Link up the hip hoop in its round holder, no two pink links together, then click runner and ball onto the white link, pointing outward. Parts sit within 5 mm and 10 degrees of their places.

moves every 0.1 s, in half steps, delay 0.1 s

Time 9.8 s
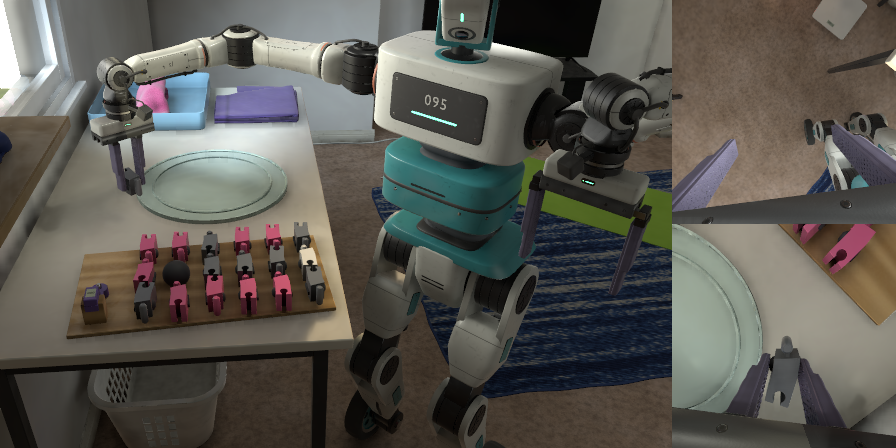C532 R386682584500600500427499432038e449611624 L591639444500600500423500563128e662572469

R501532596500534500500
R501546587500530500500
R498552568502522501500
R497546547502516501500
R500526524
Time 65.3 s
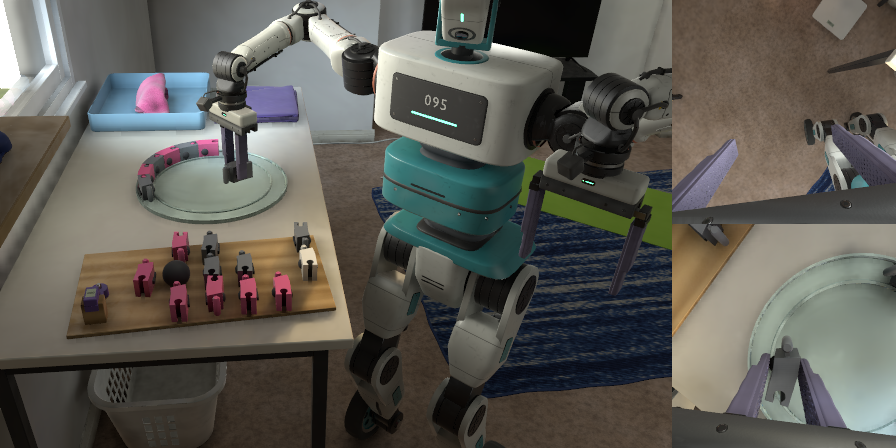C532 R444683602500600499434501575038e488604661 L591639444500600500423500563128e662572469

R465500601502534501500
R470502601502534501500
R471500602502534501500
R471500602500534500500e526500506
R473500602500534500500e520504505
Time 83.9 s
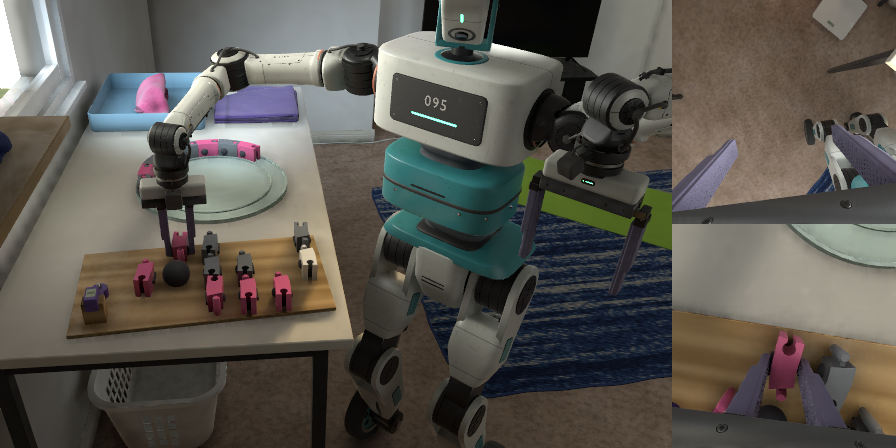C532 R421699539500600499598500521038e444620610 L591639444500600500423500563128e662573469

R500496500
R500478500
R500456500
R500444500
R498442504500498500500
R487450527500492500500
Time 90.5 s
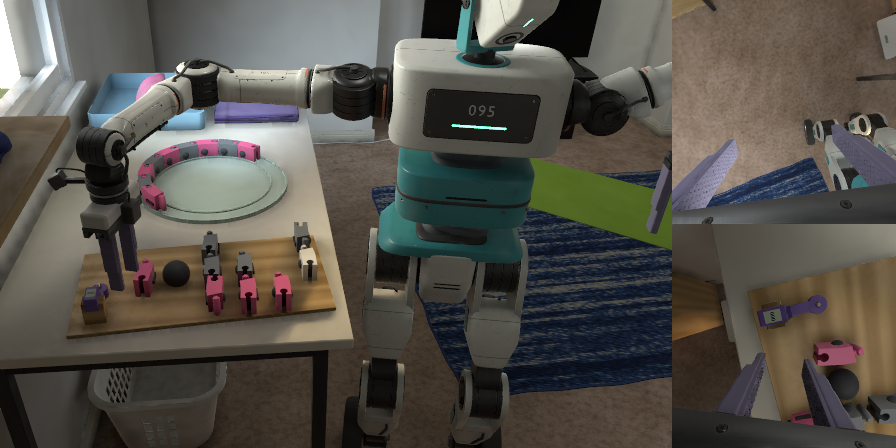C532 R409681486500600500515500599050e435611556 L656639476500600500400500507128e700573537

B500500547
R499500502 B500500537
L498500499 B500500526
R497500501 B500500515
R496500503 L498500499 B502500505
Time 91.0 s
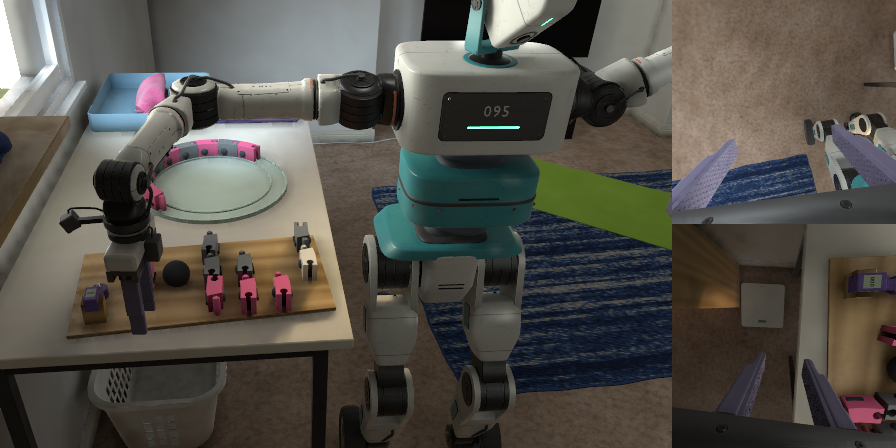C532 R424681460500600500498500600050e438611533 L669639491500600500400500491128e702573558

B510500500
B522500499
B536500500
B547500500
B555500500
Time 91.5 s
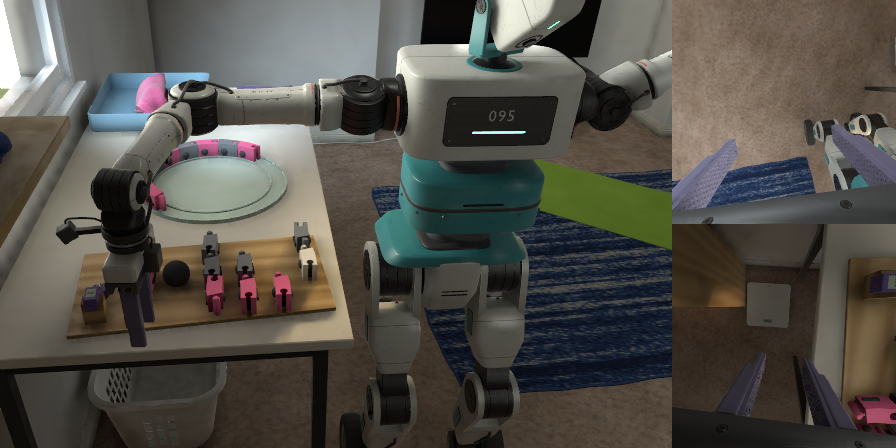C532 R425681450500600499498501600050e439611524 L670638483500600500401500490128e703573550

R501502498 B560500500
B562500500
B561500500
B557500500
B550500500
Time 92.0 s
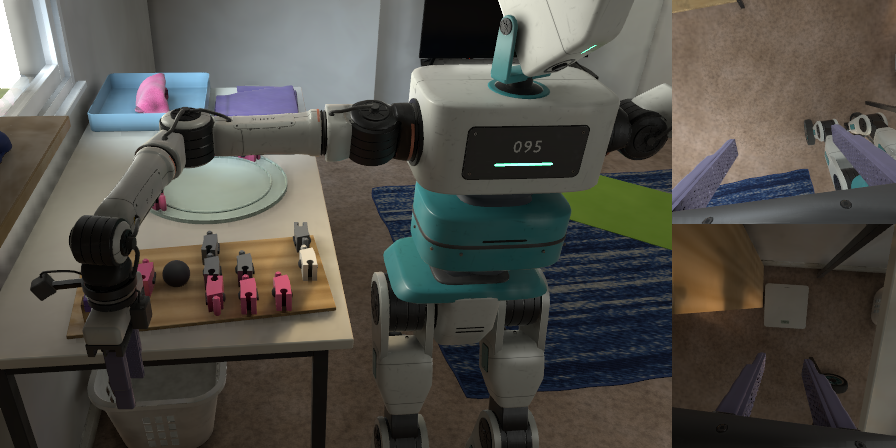C532 R429681418500600500498500600050e442611492 L673639451500600500401500490128e706573518

B541500499
B529500499
B516500500
B504500499
B499500494
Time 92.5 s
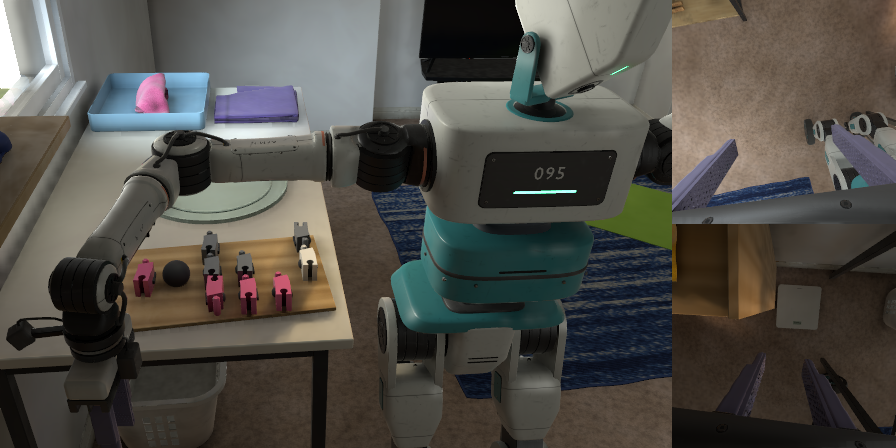C532 R430681398500600500498500600050e444611472 L675639430500600501401500490128e708573498

B499500486
B500500478
R498502499 L499500497 B500500470
R499500502 L498500499 B500500463
R498500504500502500500 B501500456
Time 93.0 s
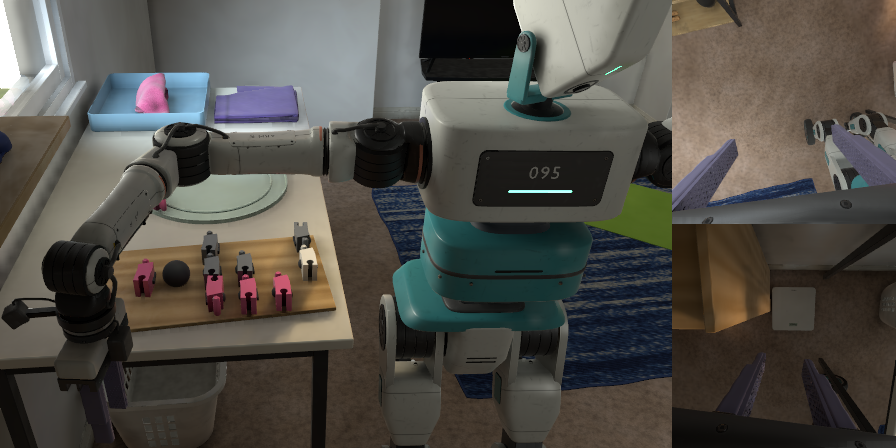C532 R424681408500600500504500600050e442611481 L671639425500600500400500496128e708573490

B501500449
B500500443
B500500437
B500500432
R499500502 L499500497 B500500428
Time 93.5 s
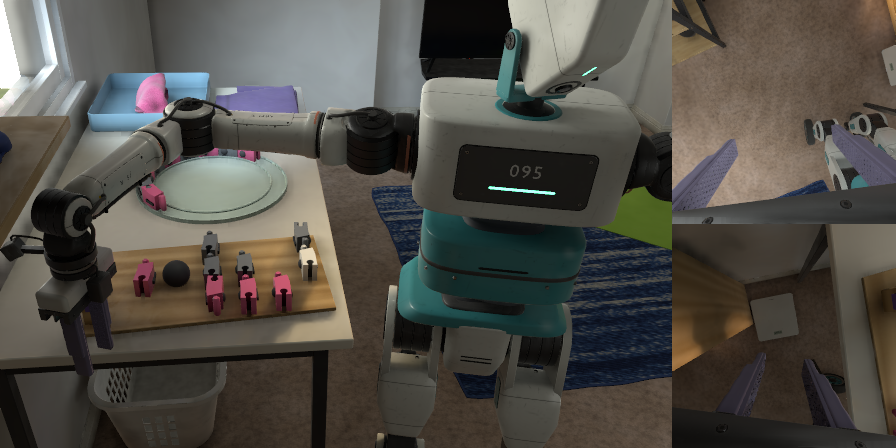C532 R408681442500600500525500597050e441611509 L653639408500600500401500516128e703572465

B500500425
B500500422
B500500420
B500500419
B500500418
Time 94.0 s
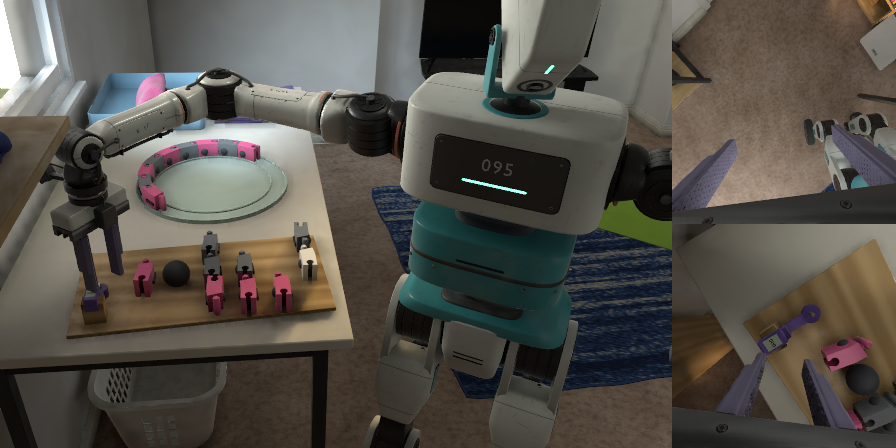C532 R398681493500600500552500586050e449611549 L623639391500600500410500544128e687572431

B500500417
B500500418
B500500420
B500500423
B500500426
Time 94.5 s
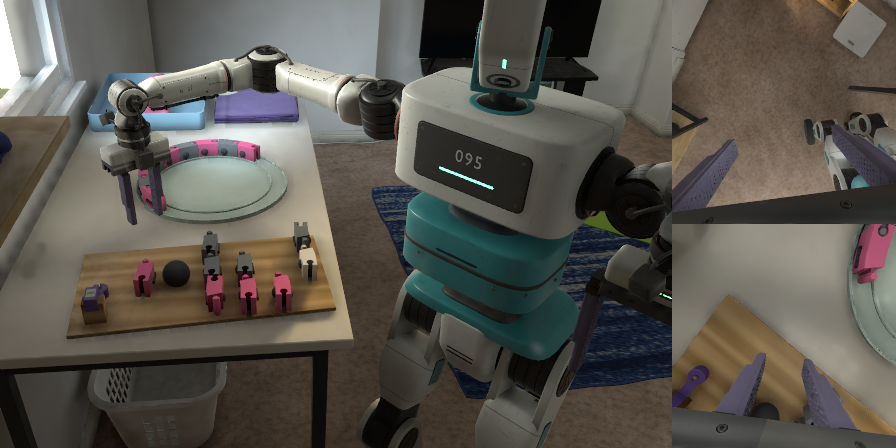C532 R405681550500600500575500566050e470611587 L587639383500600500428500570128e660572401

B500500430
B500500434
B500500440
B500500445
L502500501 B500500451
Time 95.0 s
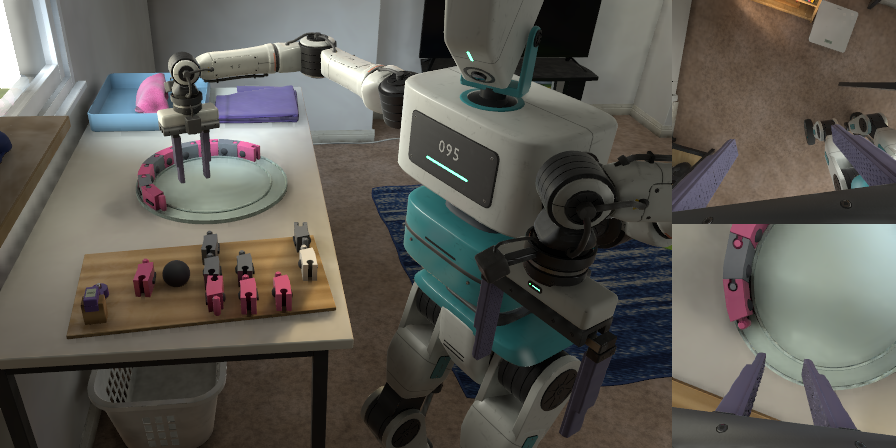C532 R423681593500600500590500544050e496611612 L556639385500600500449500586128e631572384

R499500497 B500500458
B500500466
B500500473
B500500480
L501500498 B500500488
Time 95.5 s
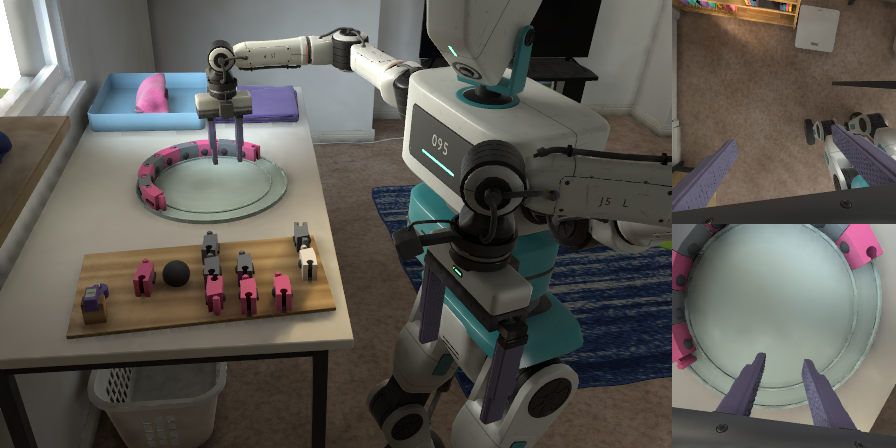C532 R439681616500600500595500530050e514611623 L539639390500600500462500593128e613572377

R499500497
hold
R498498499
hold
hold
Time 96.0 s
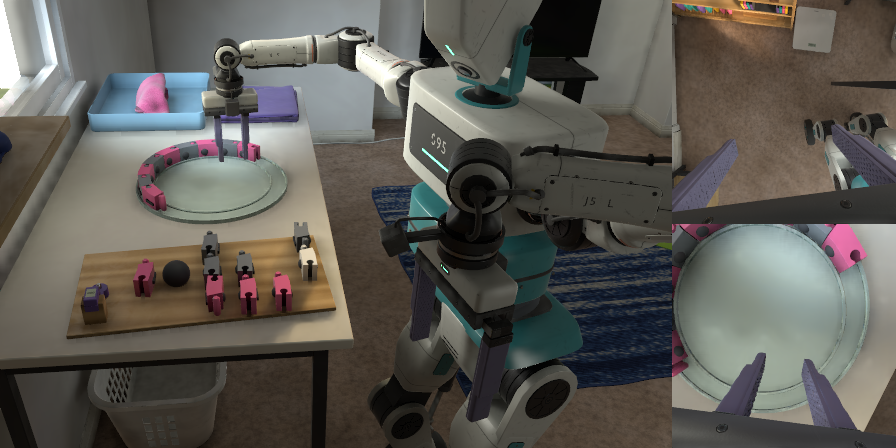C532 R441681618500600500596500528050e516611625 L537639390500600500464500593128e611572377

R500500496
R499500475500502500500
R498500448
R497500423500504500500
R495500409500506500500
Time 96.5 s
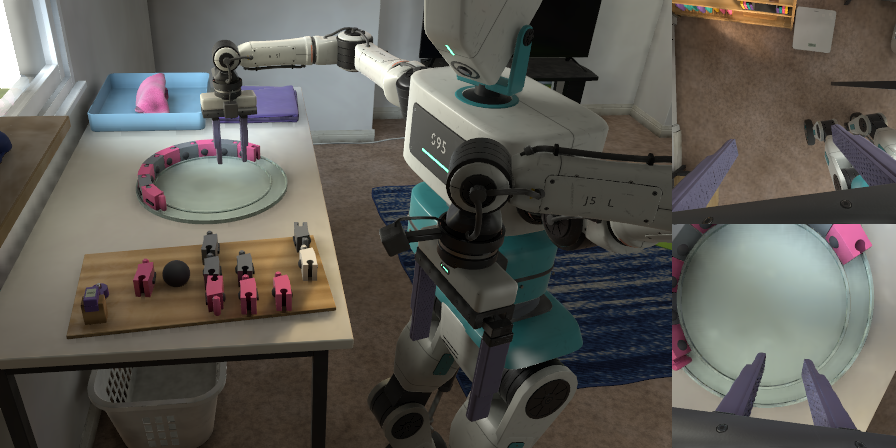C532 R441681613500600500596500527050e515611624 L537639391500600500464500593128e611572377

R496500403500506500500
R496500401500504500500
R496500401500504500500
R496500401498506499500
R495502400498506499500
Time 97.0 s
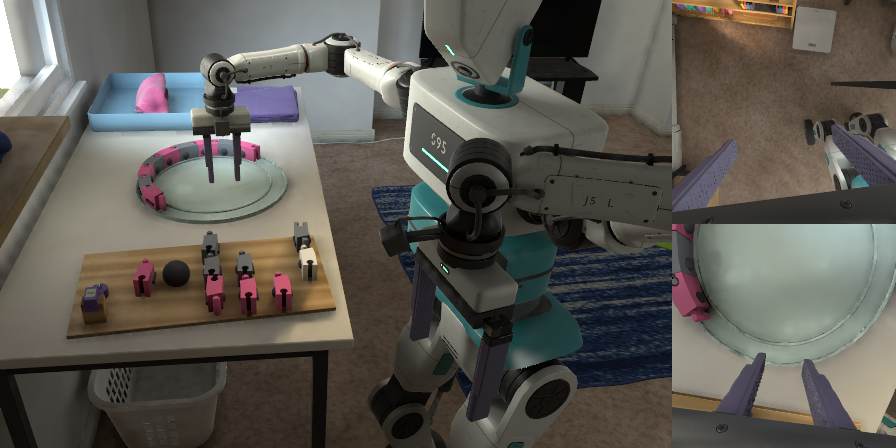C532 R439681586500600501597500522050e507614620 L537639391500600500464500593128e610572377

R495502400500504500500
R496502401500504500500
R496506401500506500500e450506456
R495520404500506500500e452510453
R497530410498504499500
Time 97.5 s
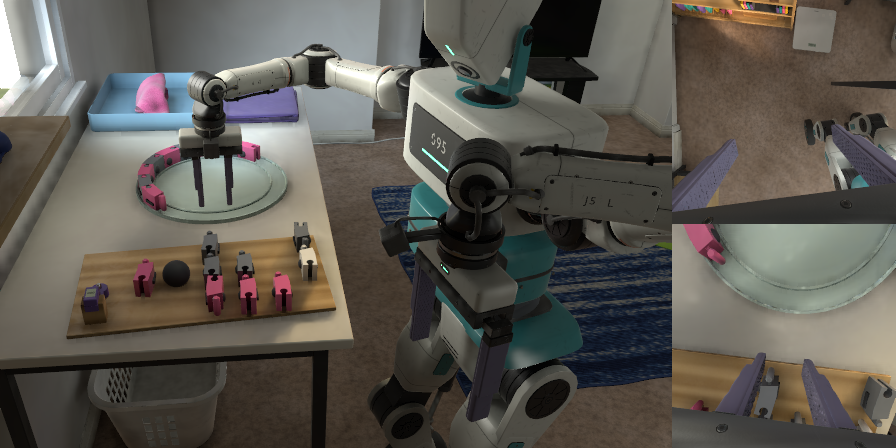C532 R438682559500600501599500517050e493617610 L537639391500600500464500593128e610572377

R497536428498504499500
R497534450
R500522473
hold
hold
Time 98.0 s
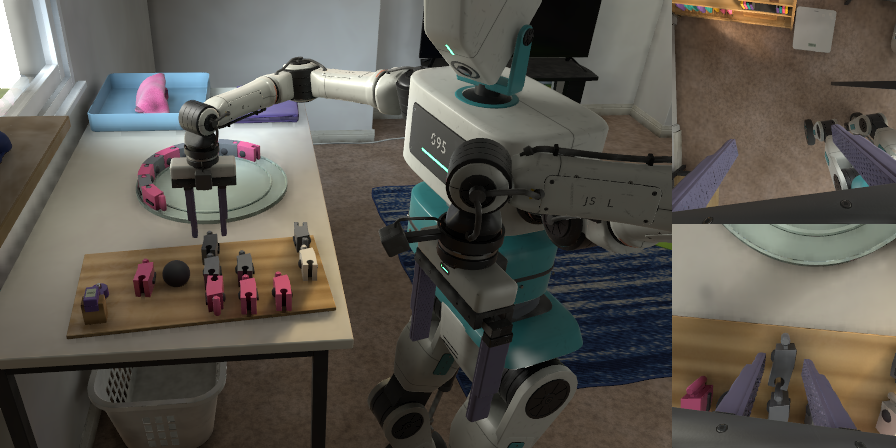C532 R437689542500600501599500514050e485622600 L537639391500600500464500593128e610572377

hold
R498522499
R499544497
R500548500
R500538500
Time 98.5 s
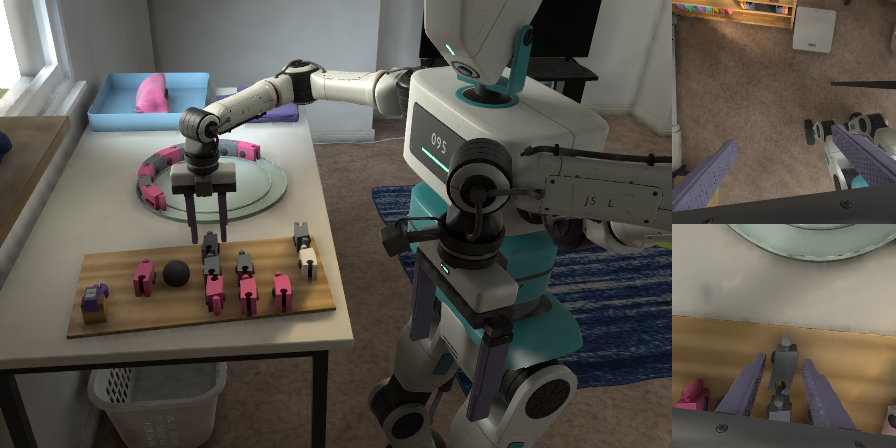C532 R437694542500600500599500514050e485623599 L537639391500600500464500593128e611572377

R500520500499500502500
R500506500
hold
R500500500500500500460
R500500500500500500460
R500500500500500500460
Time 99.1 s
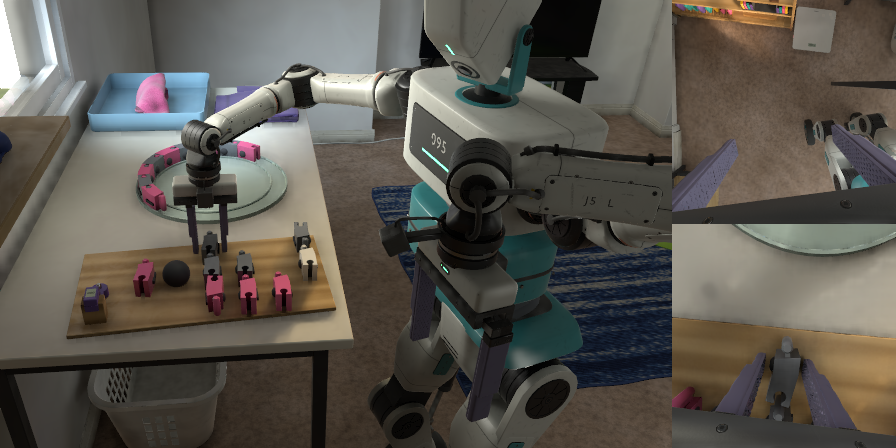C532 R437699542500600500599500514050e485625599 L537639391500600500464500593128e611572377

R500500500500500500460
R500496500500500500490
R500478500500500500490
R500456500500500500490
R500442500
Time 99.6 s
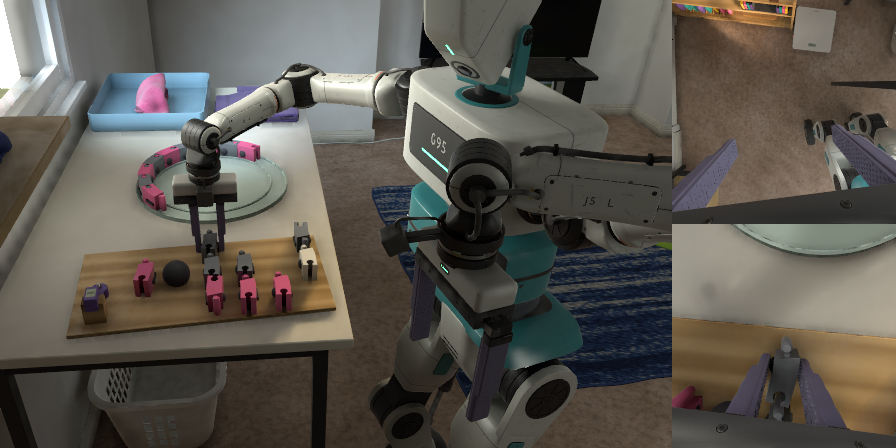C532 R437698542500600500599500514038e485624599 L537639391500600500464500593128e611572377

R500440504
R504450529500496500500
R508462557500490500500
R514476582498486499500
R516488596498484499500
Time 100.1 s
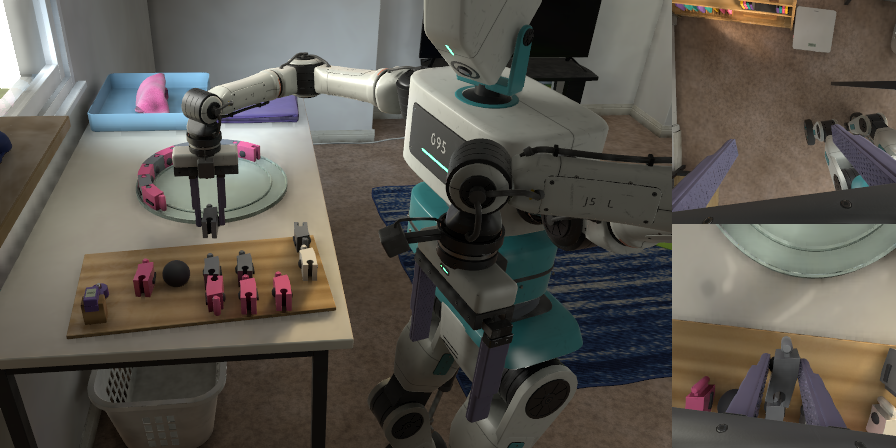C532 R438684548499600500598501518038e488620604 L537639390500600500464500593128e610572377

R515496603501484498500
R516500605503482499500
R516500605502482501500
R517500603500482500500
R515500603500484500500
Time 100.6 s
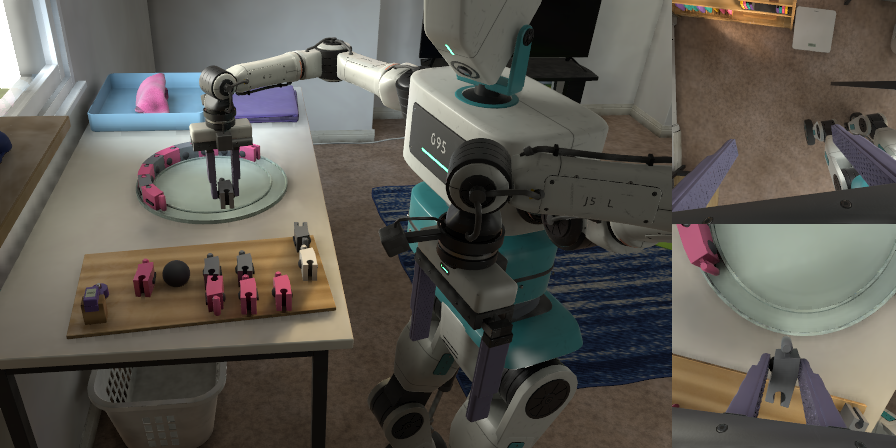C532 R443682576499600500594501533038e505615619 L537639391500600500464500593128e611572377

R515500603500484500500
R516500605503482499500
R516500605502482501500
R515500603502482501500
R515500603500482500500e535494515
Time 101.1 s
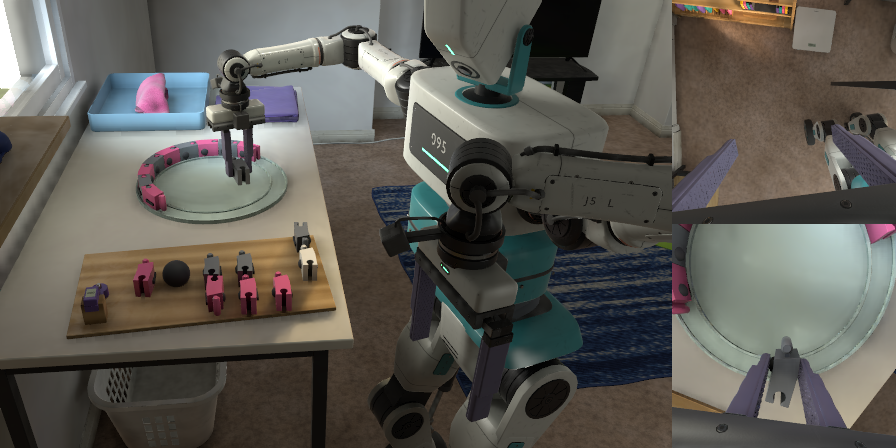C532 R447682604500600500588500548038e519609626 L537639391500600500464500593128e611572377

R517500603501482498500
R516500605502482501500
R516502605502482501500
R515502603500482500500
R515508603502482501500
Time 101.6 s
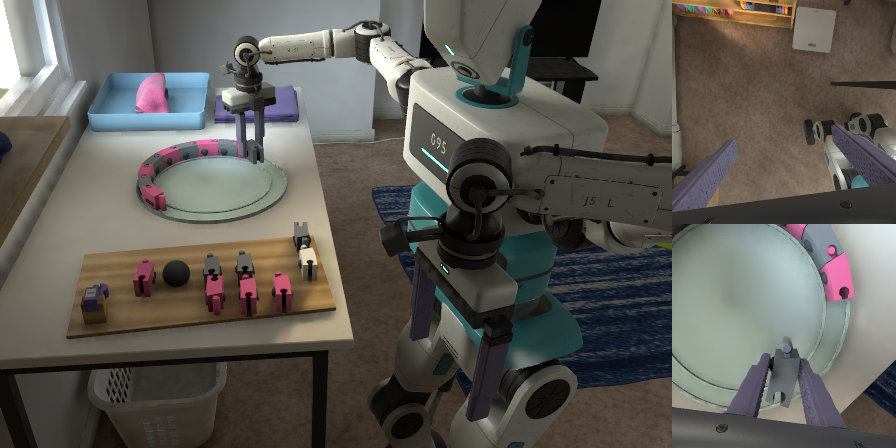C532 R451682633500600499578501562038e526607628 L537639391500600500464500593128e611573377

R515518598502484501500
R511522583502486501500
R508522562503488499500
R504514533
hold
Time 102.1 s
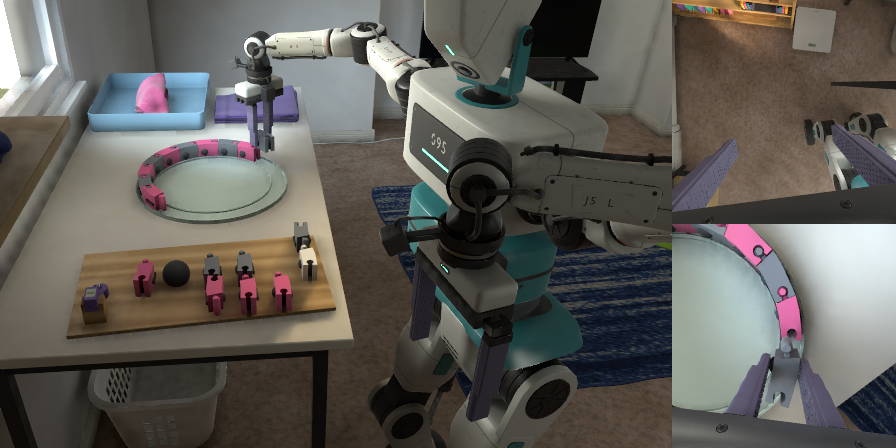C532 R455687656500600499569501573038e524608628 L537639391500600500464500593128e611573377

hold
R500498500
hold
R500504500
R498508499497498501500
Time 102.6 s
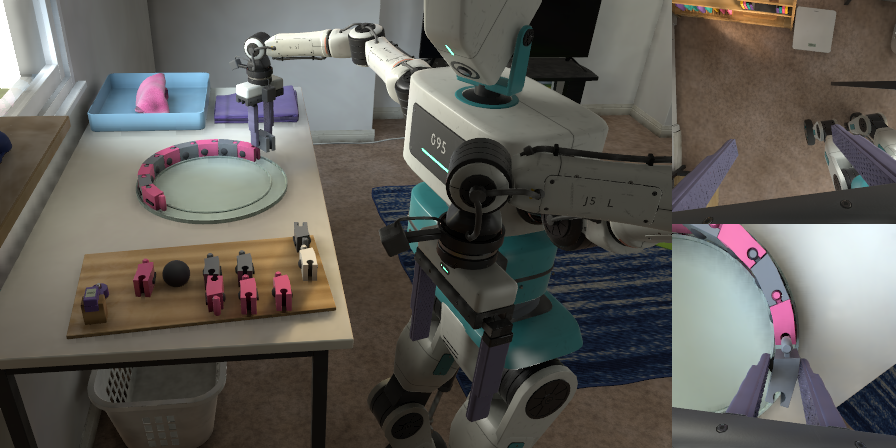C532 R455688658500600500568500573038e523608627 L537639391500600500464500593128e611573377

R498516499
R500526500500500500500
R500536500
R497544501
R497540501
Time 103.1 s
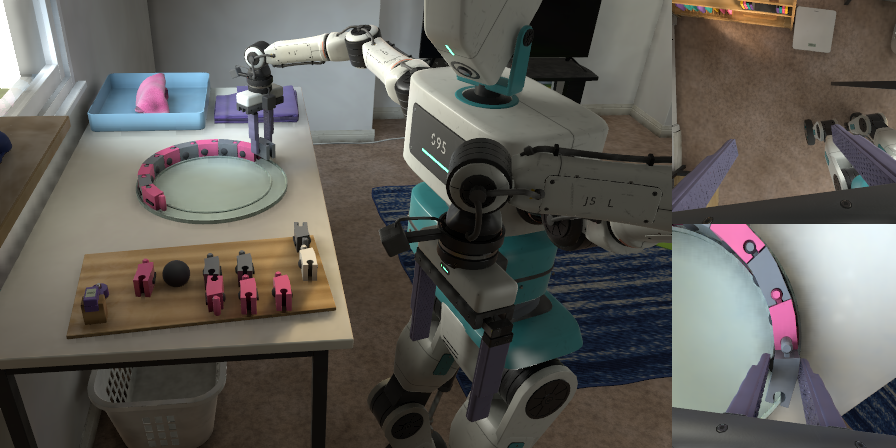C532 R455695658500600499568501573038e522609627 L537639391500600500464500593128e610573377

R500532500
R500518500
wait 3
R502500501500500500512
hold
hold
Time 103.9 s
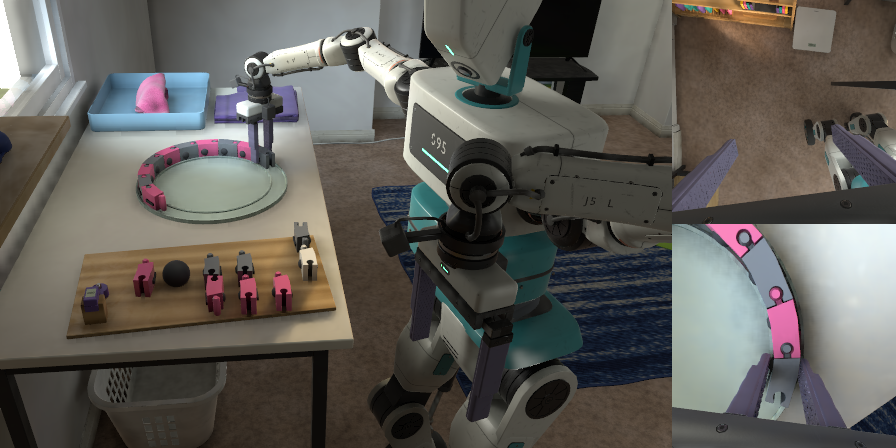C532 R455700658500600500568501573038e519611626 L537639391500600500464500593128e611573377

R500500500
hold
hold
R500482500
R500448500
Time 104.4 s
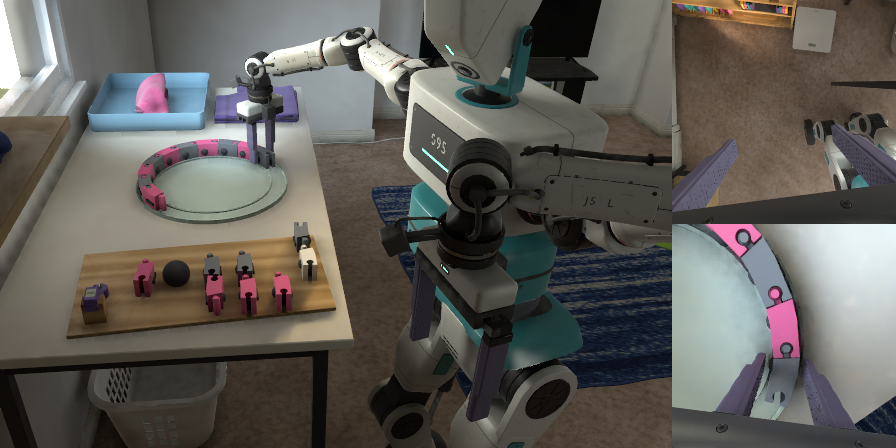C532 R455700658500600500568500573050e519611626 L537639391500600500464500593128e610573377

R504426487500502500500
R512430457500506500500e544484514
R522448431500512500500e555484515
R530470410498516499500
R533486398498516499500
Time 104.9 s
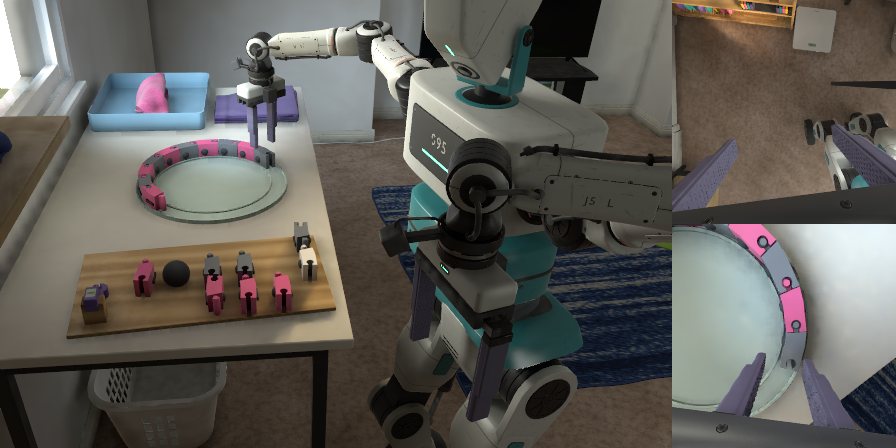C532 R457685650499600500571500570050e529607629 L537639391500600500464500593128e610572377

R534496392498516499500
R533500389498518499500
R532500391498518499500e523496502
R534502392496518498500
R534502392496518498500
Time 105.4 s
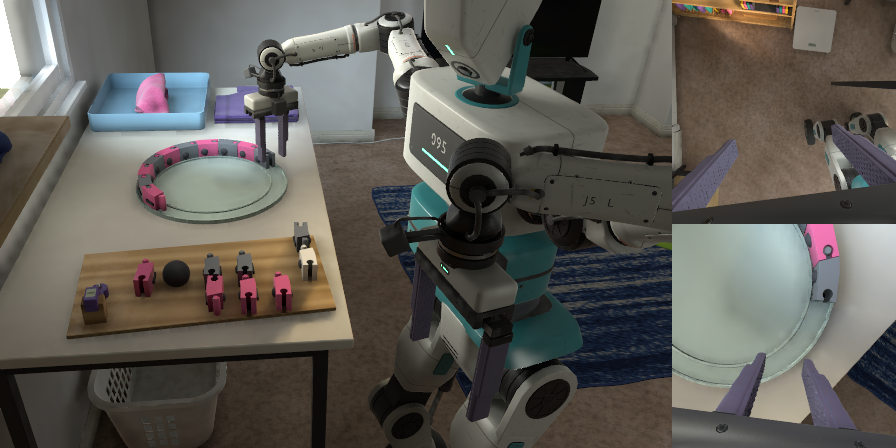C532 R466682621499600501582500558050e540602630 L537639391500600500464500593128e610572377

R535502390498518499500
R533500389498518499500
R532500391498518499500e479508499
R534500392496516498500e471518500
R533500394496518498500
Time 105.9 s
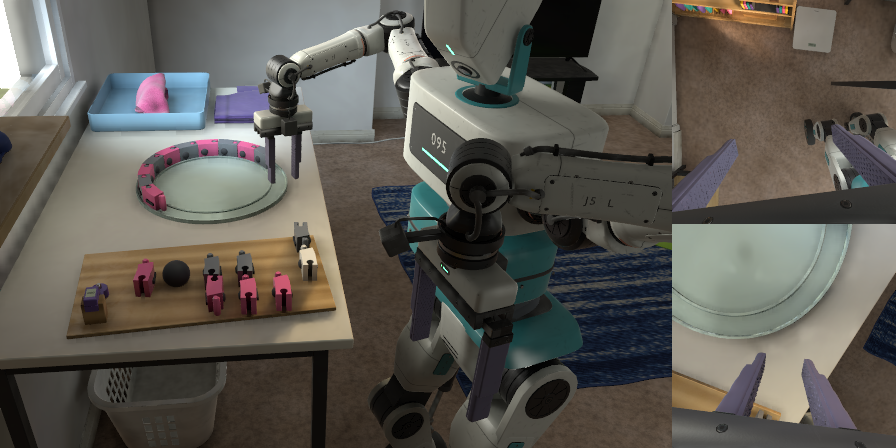C532 R475682592499600501590501543050e539602630 L537639391500600500464500593128e610572377

R533502394498518499500
R534510392499518497500
R533516394498518499500
R529524407498516499500
R524530427498512499500
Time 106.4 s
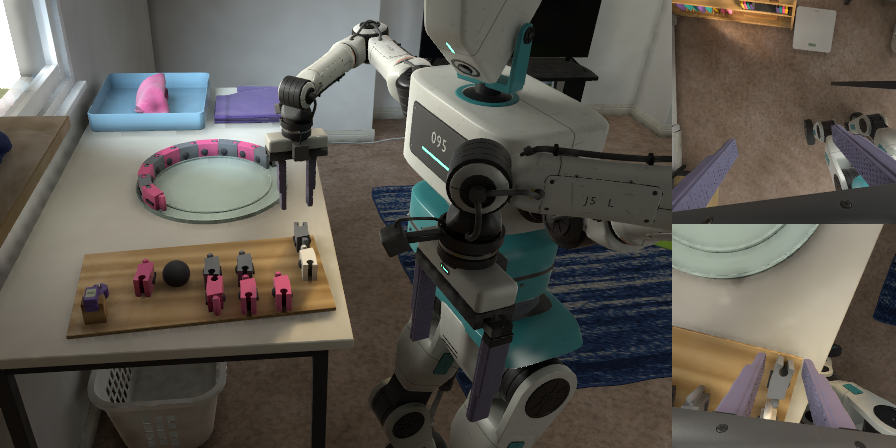C532 R484684563499600500596501528050e522608627 L537639391500600500464500593128e610572377

R514524453498508499500
R505512480
R502502496
hold
hold
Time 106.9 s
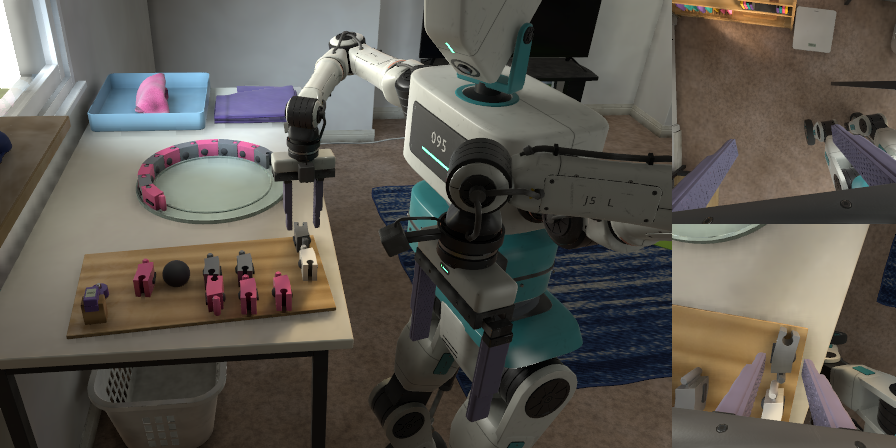C532 R488689552500600499598500522050e512612623 L537639391500600500464500593128e610572377

R498526499501502498500
R496550498503502499500
R498550499
R500538500
R499522502
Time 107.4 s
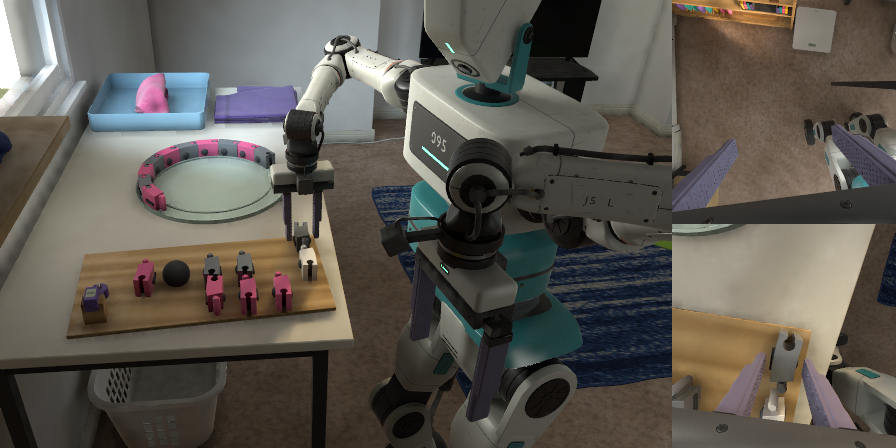C532 R487697551500600500598500521050e509615621 L537639391500600500464500593128e610572377

R500506500
hold
R500498500500500500460
R500500500500500500460
R500500500500500500460
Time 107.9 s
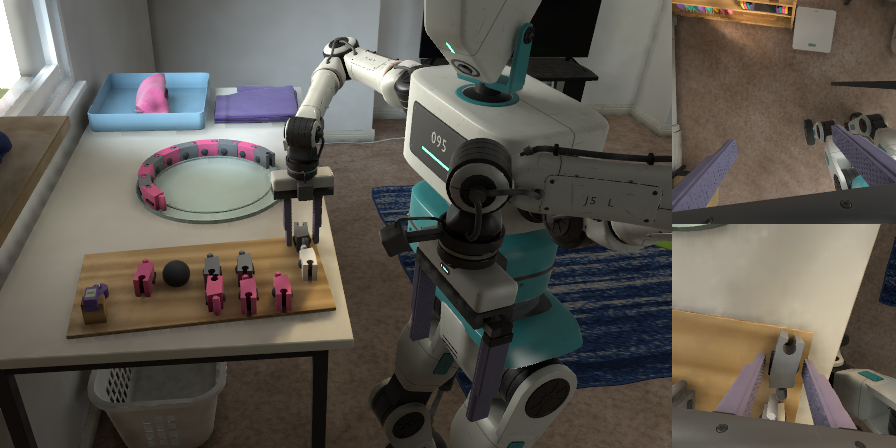C532 R487699552500600500598500521050e509615621 L537639391500600500464500593128e610572377

R500500500500500500460
R500496500500500500490
R500478500500500500490
R500456500500500500490
R500444500
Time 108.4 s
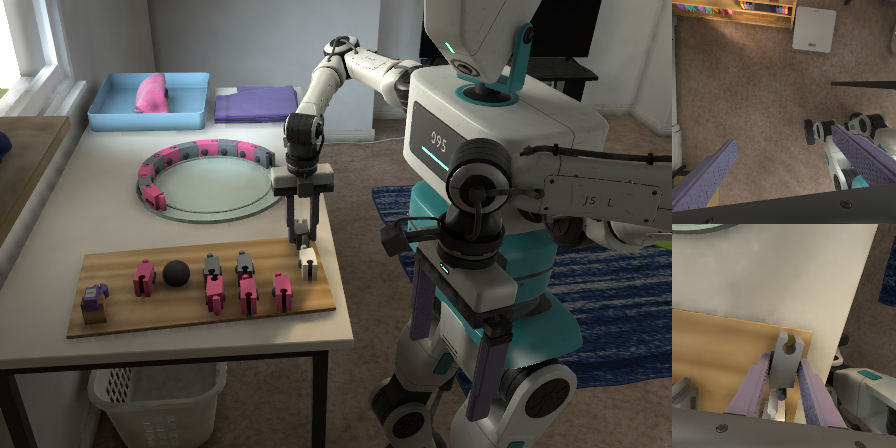C532 R487696552500600500598500521038e509615622 L537639391500600500464500593128e610572377

R495442502
R472450513500490500500
R444462524500480500500
R422476534500472500500
R406488539500466500500
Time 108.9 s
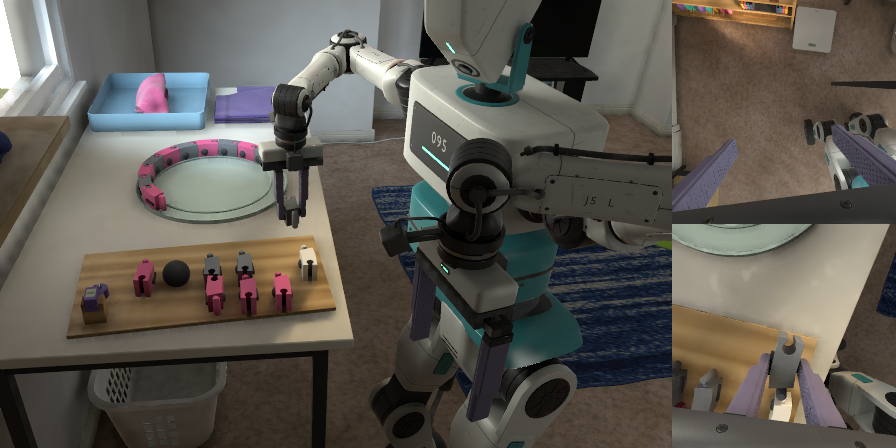C532 R479683555500600500595500531038e512612623 L537639391500600500464500593128e610572377

R400496543500464500500
R399500545502464501500
R397500544501464503500
R397500544501464503500
R397500544501464503500
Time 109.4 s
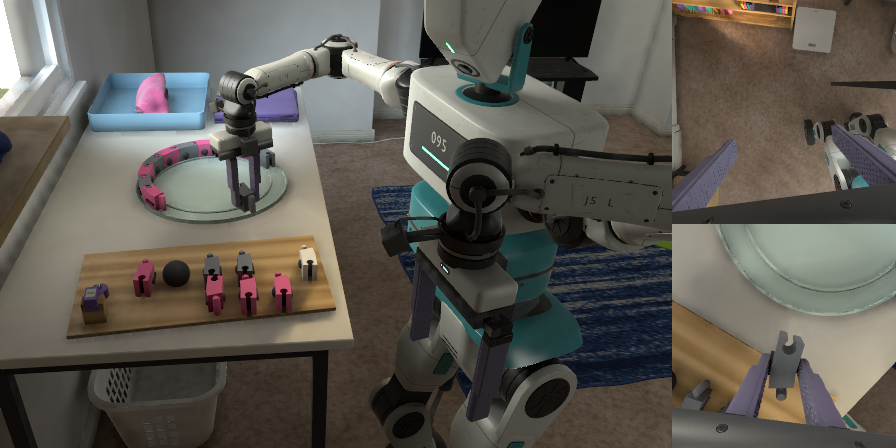C532 R452682567501600500580499560038e506614620 L537639391500600500464500593128e611572377

R397502544501464503500
R397502544501462503500
R399502545501462503500
R397508544501464503500
R400518543503466504500
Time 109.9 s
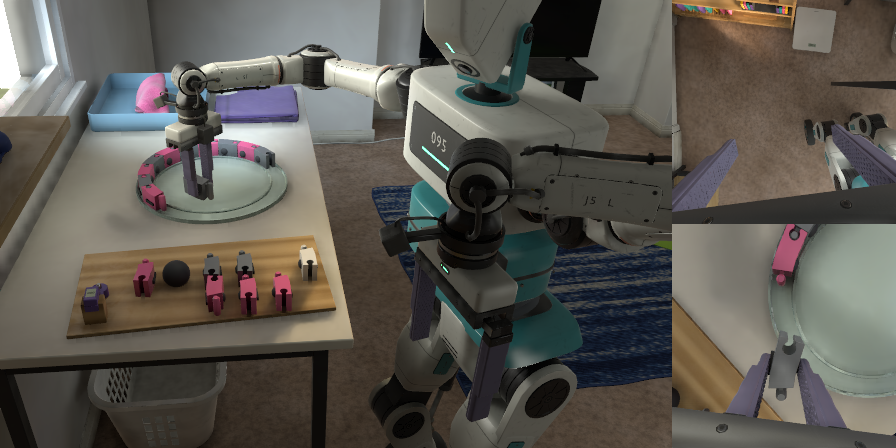C532 R424682579502600499554500584038e494618610 L537639391500600500464500593128e611572377

R417524535503470504500
R438524528503478504500
R465514517503488504500
hold
R497500501
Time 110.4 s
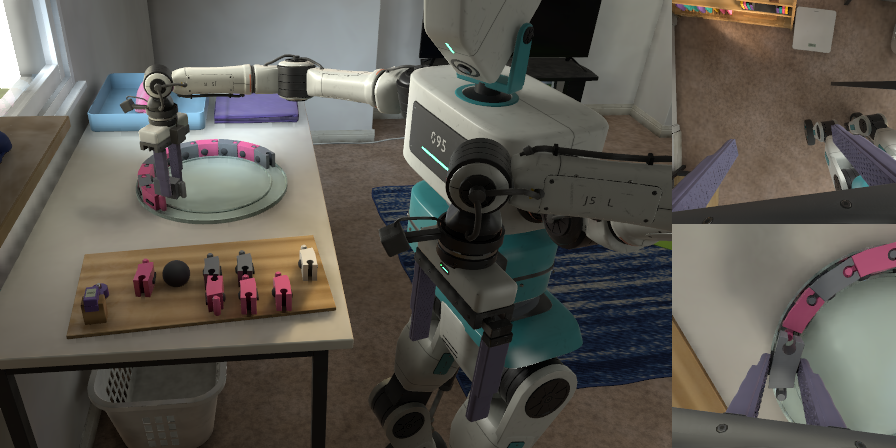C532 R408687586501600500537500593038e482620596 L537639391500600500464500593128e611572377

hold
hold
R500508500
R500514500
R500520500
R500524500
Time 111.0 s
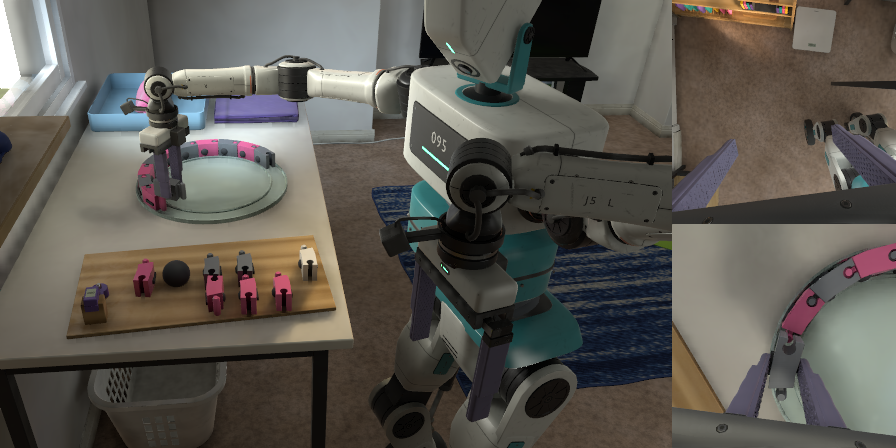C532 R408689586500600500537500593038e482620596 L537639391500600500464500593128e610572377

R500536500498502499500
R497544501497504501500
R497542501
R499532502502502501500
R499518502
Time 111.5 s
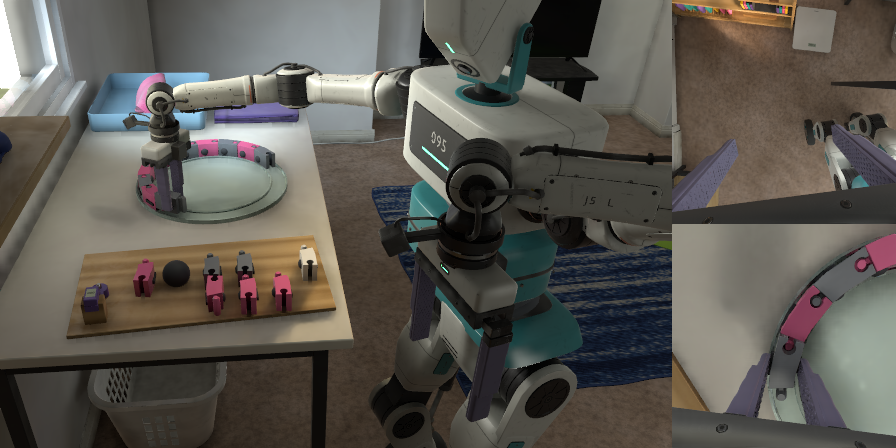C532 R408698586500600499538501592038e482624595 L537639391500600500464500593128e610572377

R500506500
hold
hold
R500504500500500500512
hold
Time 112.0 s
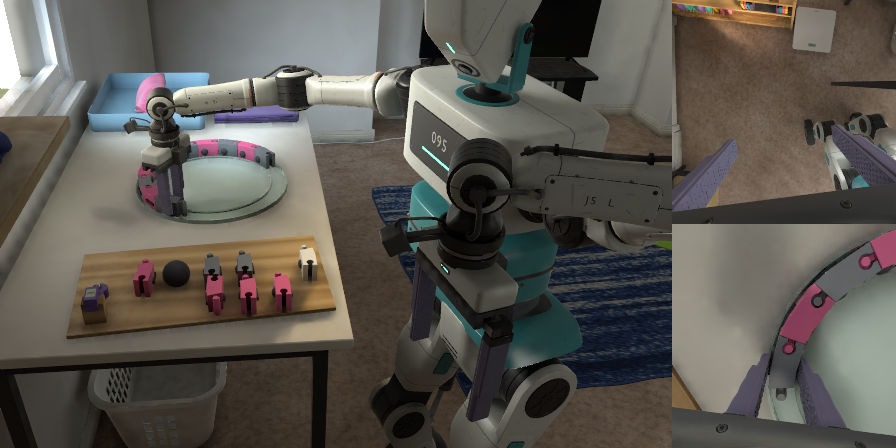C532 R408700586500600500539500592038e482625594 L537639391500600500464500593128e610572377

hold
hold
hold
hold
R500480500
